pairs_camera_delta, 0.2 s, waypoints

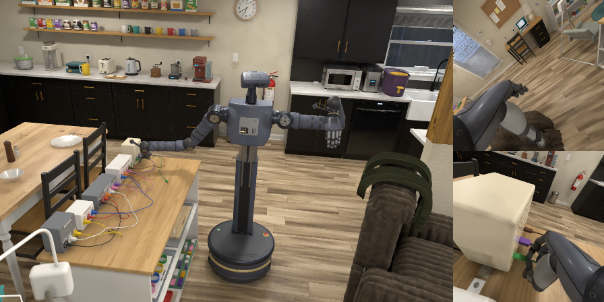R -638 71 2588, -41 79 46, 21 -41 89, 0, tips 16 37 106, 19 53 108, 7 45 62, -10 43 56, -22 42 50. L 559 -51 1906, -4 91 42, 12 -41 90, 96, tips 15 12 123, 21 -106 124, 4 -106 125, -13 -107 122, -28 -104 102. Base. Camera 1198, 4 -91 -42

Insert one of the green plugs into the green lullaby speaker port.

R: position x=-17 y=-3 z=-1 rotation rx=+0.0 ry=-0.7 rz=+0.4 thumb thumb_x=+3 thumb_y=+10 thumb_z=-5 index index_x=+2 index_y=-9 index_z=-6 middle middle_x=+0 middle_y=+0 middle_z=+0 ring ring_x=+0 ring_y=+0 ring_z=+1 little little_x=+0 little_y=+0 little_z=+0 | L: position x=-4 y=-2 z=+0 rotation rx=+0.0 ry=+0.1 rz=-0.2 | base forward=+0 left=+0 turn_left=+0.0
